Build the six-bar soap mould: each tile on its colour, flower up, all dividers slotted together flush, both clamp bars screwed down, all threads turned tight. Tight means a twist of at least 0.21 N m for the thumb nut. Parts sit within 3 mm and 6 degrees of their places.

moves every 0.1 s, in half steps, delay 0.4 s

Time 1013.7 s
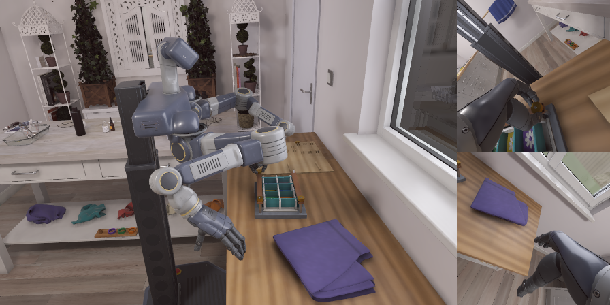C524 R487641410500600500599500486096t515488623i521606624m504606625r487607622l472604602e523584446 L528669575496600500600504509018t516470624i524436625m506438625r490460561l479461555e513596631

L497500503500518500500t501477492r499499499l500499499e509494483
L497500503500542500500
L497498503501574499500r499499499l500499499e525490450
L497500503501600499500e529480436
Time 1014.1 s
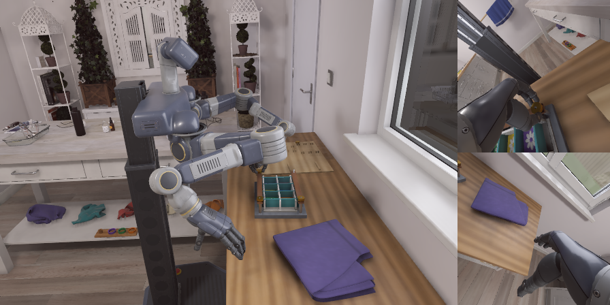C524 R487641410500600500599500486096t515488623i521606624m504606625r487607622l472604602e523584446 L528669575496600499600504507019t515471624i524436625m506438625r491459558l479460552e513596630

L497500503501610501500
L497498503501604501500e515478454
L497498503500566500500t501476492m500512495r500499499
hold
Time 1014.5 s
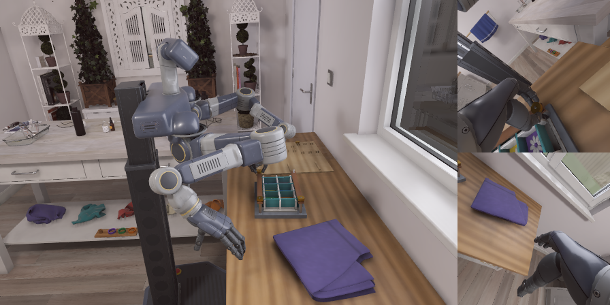C524 R487641410500600500599500486096t515488623i521606624m504606625r487607622l472604602e523584446 L528669575496600501597504475019t515471624i523437625m506438625r490458557l478459551e516594624

hold
L500498503500500500500
hold
hold
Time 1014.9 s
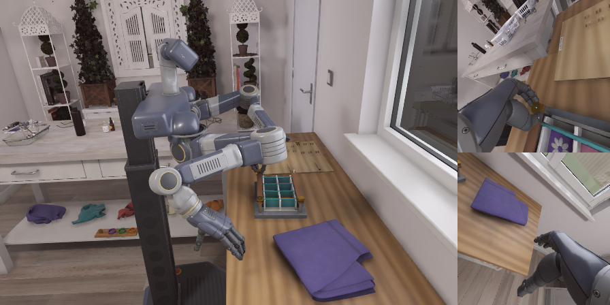C524 R487641410500600500599500486096t515488623i521606624m504606625r487607622l472604602e523584447 L527669575497600504558505418019t516471624i523436625m506439625r490458556l478458551e519590615

L499500501500500500500t498476491m500511495
hold
hold
hold
